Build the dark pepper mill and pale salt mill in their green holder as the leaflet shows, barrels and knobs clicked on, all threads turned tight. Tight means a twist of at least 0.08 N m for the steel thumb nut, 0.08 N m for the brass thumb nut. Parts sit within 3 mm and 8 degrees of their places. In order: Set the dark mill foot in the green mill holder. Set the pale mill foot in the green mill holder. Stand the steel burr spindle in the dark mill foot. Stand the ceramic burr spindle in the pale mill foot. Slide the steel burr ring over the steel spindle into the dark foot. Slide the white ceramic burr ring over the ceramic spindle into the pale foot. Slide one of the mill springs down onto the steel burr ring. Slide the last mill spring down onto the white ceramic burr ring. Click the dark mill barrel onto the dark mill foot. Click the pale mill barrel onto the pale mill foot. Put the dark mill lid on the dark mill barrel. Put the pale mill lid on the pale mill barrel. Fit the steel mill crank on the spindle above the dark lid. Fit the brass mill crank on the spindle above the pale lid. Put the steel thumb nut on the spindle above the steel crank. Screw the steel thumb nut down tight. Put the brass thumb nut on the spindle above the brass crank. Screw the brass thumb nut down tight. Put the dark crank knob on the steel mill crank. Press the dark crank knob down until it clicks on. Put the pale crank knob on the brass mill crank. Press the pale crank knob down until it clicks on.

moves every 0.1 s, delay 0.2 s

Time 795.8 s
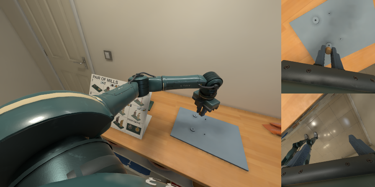C537 R657553188500600500568500427110e589493219 L579609346517598506535500406016e496562340 E547537

L460495536
L460494536
L460494536
L460495536
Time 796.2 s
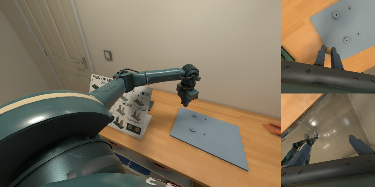C537 R657553188500600500568500427110e589493219 L560607364517598506535500406016e476561347 E547537

L460495537
L459495536
L459494536
L460494536
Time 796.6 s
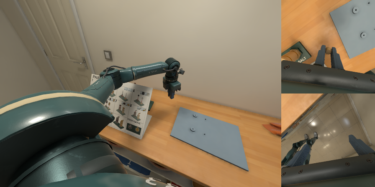C537 R657553188500600500568500427110e589493219 L543604379517598506535499406016e463558349 E547537

L460494537
L460494537
L460495536
L462497534
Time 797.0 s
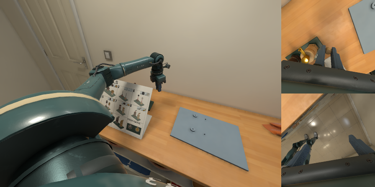C537 R657553188500600500568500427110e589493219 L528602393518598506535499406016e456557349 E547537

L466500530500499501500
L478507519
L490513509
L497511503
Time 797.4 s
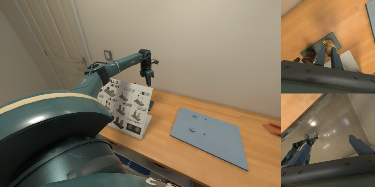C537 R657553188500600500568500427110e589493219 L513602406517598506536499407016e452555349 E547537

hold
hold
hold
L505503501
L509507502500501501500
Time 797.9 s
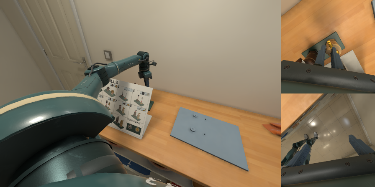C537 R657553188500600500568500427110e589493219 L511605408517598506536499407016e452556349 E547537

L508507502
L504504502500500501500
L501504501
L499507500
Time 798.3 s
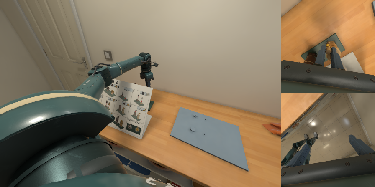C537 R657553188500600500568500427110e588493219 L514607408516599506535500406016e455557349 E547537

L499509500
L500508500
hold
hold
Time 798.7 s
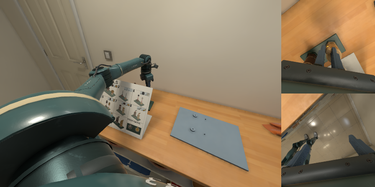C537 R657553188500600500568500427110e589493219 L514610409516599506535500406016e456558349 E547537

hold
L500501500500500500513
hold
hold
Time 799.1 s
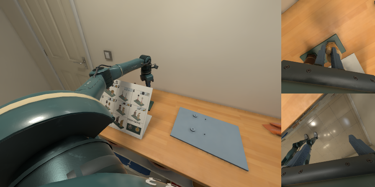C537 R657553188500600500568500427110e589493219 L514611408516599506535500406017e456558349 E547537

hold
L500495500
L500488500
L499485499499503501500
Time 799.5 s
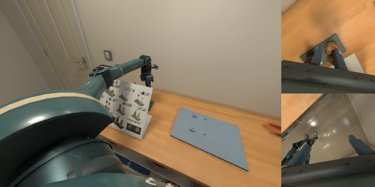C537 R657553188500600500568500427110e589493219 L514610408516599506535500406029e456558349 E547537

L499488498499509502500
L499494496499514504500
L498497495499517505500
L498499495499518505500
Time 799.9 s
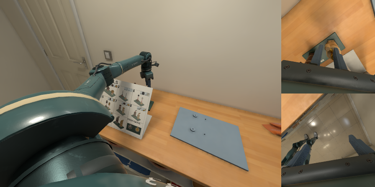C537 R657553188500600500568500427110e589493220 L514606408514599504527500404029e456556349 E547537

L498499495499518505500
L498499496499518506500
L498499496500517505500
L499499497500514504500
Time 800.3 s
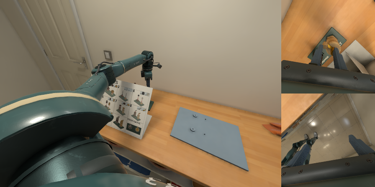C537 R657553188500600500568500427110e589493219 L513605406507600500501500400029e459555349 E547537

L498499498501510503500
L499500498500506502500
hold
L500500500500501500500
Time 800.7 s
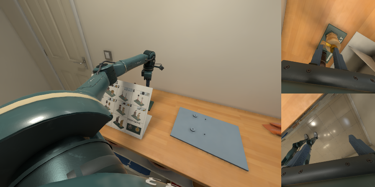C537 R657553188500600500568500427110e589493219 L512605404501600500482500402029e460554350 E547537

hold
hold
L500505500499499501500
L500509500497499502500
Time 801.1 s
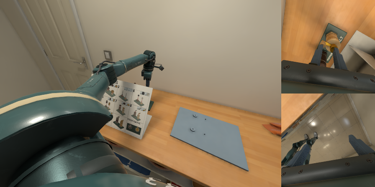C537 R657553188500600500568500427110e589493219 L512605404501600500481500402029e460554350 E547537

L500510500
L500510499
L499512499
L499513499
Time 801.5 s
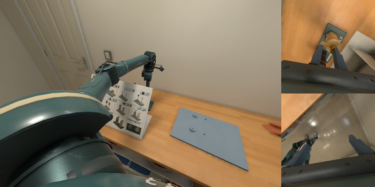C537 R657553188500600500568500427110e589493220 L512606405500600498482498402029e463555350 E547537

L499514499
hold
hold
L498516499497501501500
L498518499496501502500
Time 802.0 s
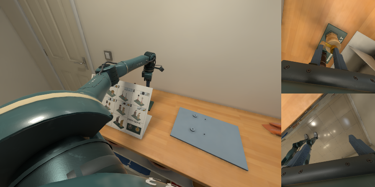C537 R657553188500600500568500427110e589493220 L513607405500600499482499402029e463555350 E547537

hold
hold
hold
L498510499499500501500
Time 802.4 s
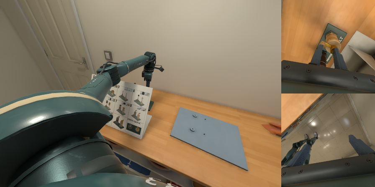C537 R657553188500600500568500427110e589493220 L513607406500600497481497402029e464555351 E547537

L498503499500499500500
L499498500501497499500
L500495500501494497500
L501495502501489496500
